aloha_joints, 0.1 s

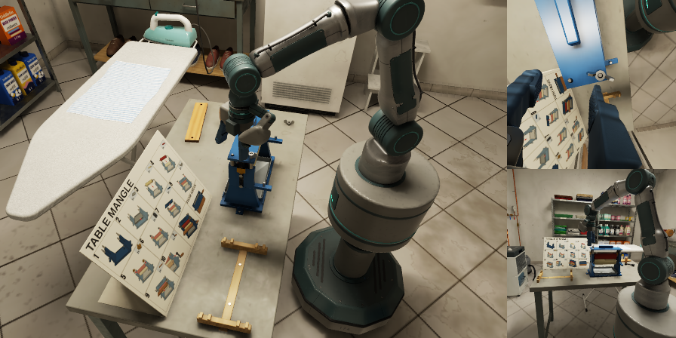R joints -28 15 98 0 67 -31, 474 236 255, 0 -1 -100, -86 51 0, 75. Torso joints 86. Base. Camera 320 943 919, 12 -70 -71, -98 -19 2
[-0.490, 0.255, 1.716, -0.003, 1.174, -0.543, 0.83, 0.086, 0.000, 0.000, 0.000]

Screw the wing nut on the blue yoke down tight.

[-0.437, 0.234, 1.742, -0.006, 1.158, -0.598, 0.83, 0.086, 0.000, 0.000, 0.000]
